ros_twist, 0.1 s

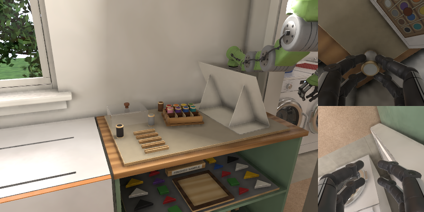R 709 -53 81, 22 20 -96, -27 95 14, 24, tips 18 -20 147, 18 20 147, -18 20 147, -18 -20 147. L 691 378 68, 10 -1 -100, 7 100 0, 15, tips 18 15 146, 18 -17 147, -18 -15 147, -18 13 147. Base. Camera -746 435 494, 90 26 -35, 28 -96 1

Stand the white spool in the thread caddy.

right_twist: {linear: {x: 0.000, y: 0.000, z: 0.000}, angular: {x: 0.00, y: 0.00, z: 0.00}}
right_gripper: {position: 0.023}
right_thumb: {thumb_x: 0.000, thumb_y: 0.000, thumb_z: 0.000}
right_index: {index_x: 0.000, index_y: 0.000, index_z: 0.000}
right_middle: {middle_x: 0.000, middle_y: 0.000, middle_z: 0.000}
right_ring: {ring_x: 0.000, ring_y: 0.000, ring_z: 0.000}
left_twist: {linear: {x: -0.003, y: -0.003, z: 0.043}, angular: {x: 0.00, y: 0.00, z: 0.00}}
left_gripper: {position: 0.011}
left_thumb: {thumb_x: 0.000, thumb_y: -0.013, thumb_z: -0.004}
left_index: {index_x: 0.000, index_y: 0.031, index_z: -0.009}
left_middle: {middle_x: 0.000, middle_y: 0.028, middle_z: -0.006}
left_ring: {ring_x: 0.000, ring_y: 0.002, ring_z: -0.010}
cmd_vel: {linear: {x: 0.000, y: 0.000}, angular: {z: 0.00}}
